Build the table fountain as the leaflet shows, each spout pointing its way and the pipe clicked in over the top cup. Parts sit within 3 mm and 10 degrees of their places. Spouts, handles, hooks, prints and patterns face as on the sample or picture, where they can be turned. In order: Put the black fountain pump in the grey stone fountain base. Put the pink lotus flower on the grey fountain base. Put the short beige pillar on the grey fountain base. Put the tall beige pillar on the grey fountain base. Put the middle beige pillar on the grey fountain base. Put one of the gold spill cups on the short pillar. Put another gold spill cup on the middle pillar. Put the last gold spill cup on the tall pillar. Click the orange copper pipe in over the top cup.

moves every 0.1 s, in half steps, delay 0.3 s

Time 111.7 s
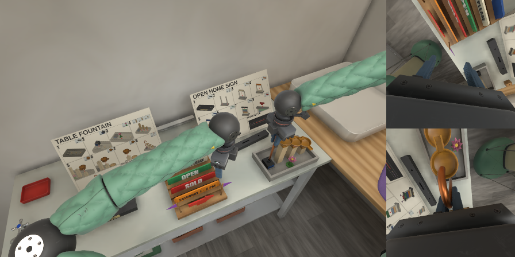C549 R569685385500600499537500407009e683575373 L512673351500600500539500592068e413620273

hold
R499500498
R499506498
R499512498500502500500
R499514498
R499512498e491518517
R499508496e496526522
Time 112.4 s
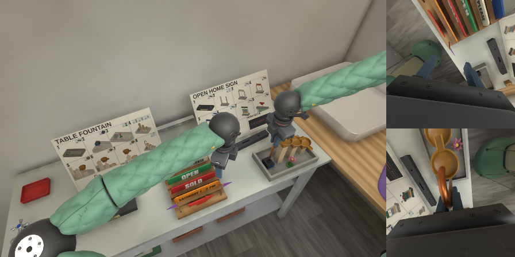C549 R569686385500600499537500407009e683576373 L512673351500600500539500592068e413620273

R501504496e495522518
Re491510513
hold
hold
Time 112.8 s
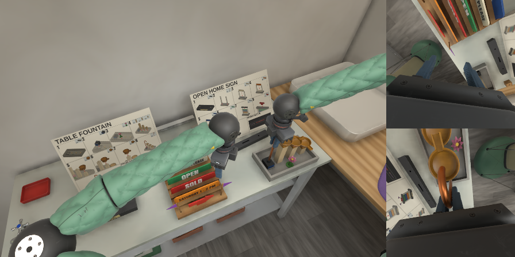C549 R569689385500600499537499407009e682578375 L512673351500600500539500592068e413620273

R499508498
R499520498
R499528498
R499528498
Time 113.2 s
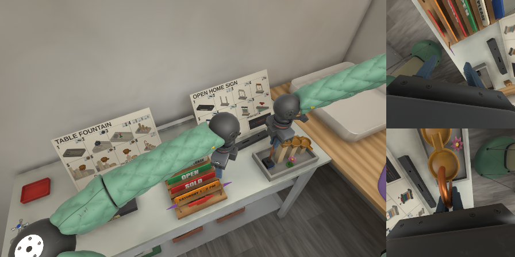C549 R569689385500600499537500407009e683579376 L512673351500600500539500592068e413620273

R499532498
R500530500
R502520499
R501508498
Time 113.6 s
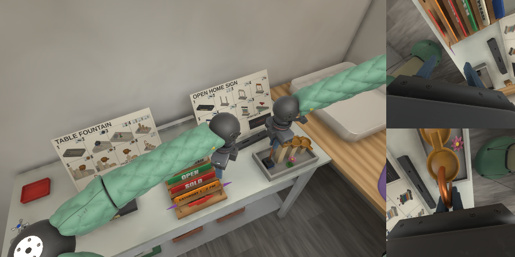C549 R569691385500600500537500407009e681579377 L512672350500600500539500592068e413620273

R501498498
R501488498
R501486496
hold
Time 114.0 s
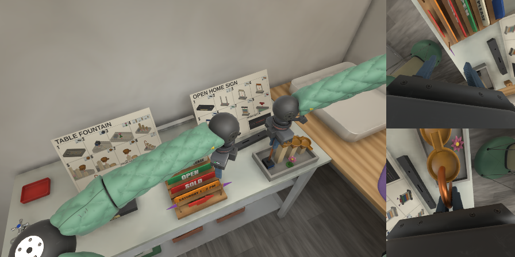C549 R569691385500600500537500407009e682579376 L512673351500600500539500592068e413620273

hold
hold
R499496498500500500500
R499498498
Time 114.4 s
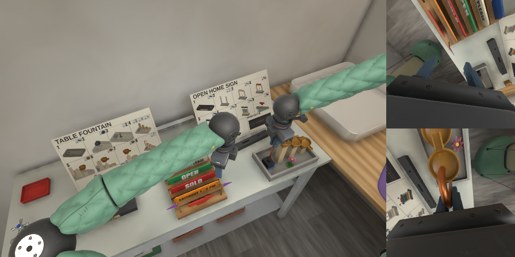C549 R569690385500600499537500407009e682579376 L512673351500600500539500592068e413620273

R499502498
R499506496500500500531
R499504496
hold
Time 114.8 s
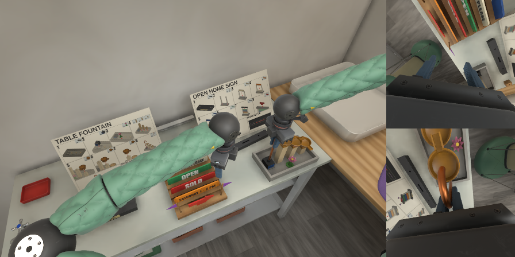C549 R569690385500600500537500407009e683579376 L512673351500600500539500592068e413620273

hold
R499496498
R499484498
R499466498
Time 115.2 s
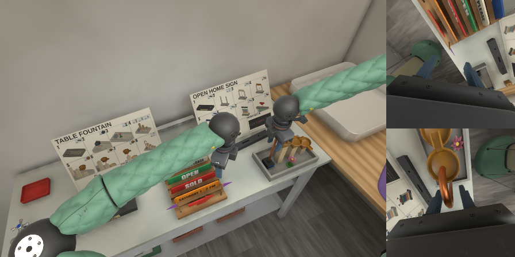C549 R569691385500600499537500407040e682579376 L512673351500600500539500592068e413620273

R499438496e509492489
R501410496e515486481
R501392496e518480476
R499388496e513476475
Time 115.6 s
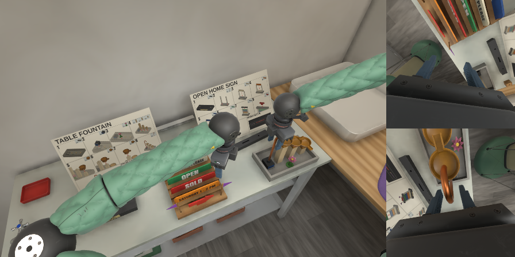C549 R569687385499600499537500407040e683578375 L512673351500600500539500592068e413620273

R499402498e504480480
R499420498e500484485
R499444498e496490493
R499464496e492494500
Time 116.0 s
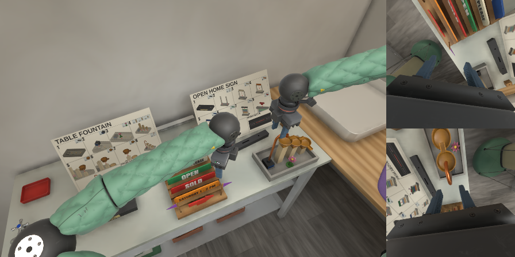C549 R569666385499600500537500407040e689574369 L512673350500600500539500592068e413620273

R499482496
hold
hold
hold
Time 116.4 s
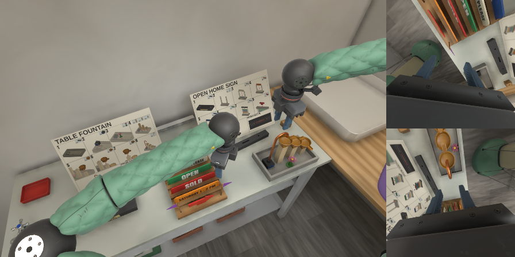C549 R569656385499600499537500407040e691571365 L512673351500600500539500592068e413620273

hold
hold
hold
hold
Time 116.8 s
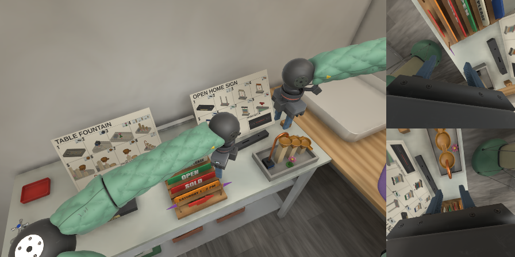C549 R569656385500600499537500407040e691571365 L512673351500600500539500592068e413620273

hold
hold
hold
hold
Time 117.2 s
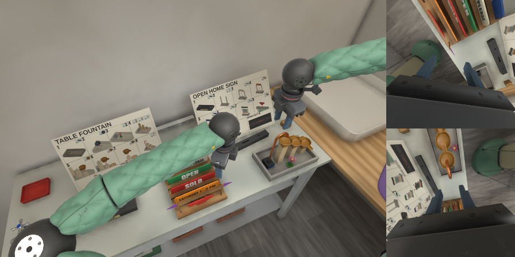C549 R569656385500600499537500407040e691571365 L512673351500600500539500592068e413620273

done
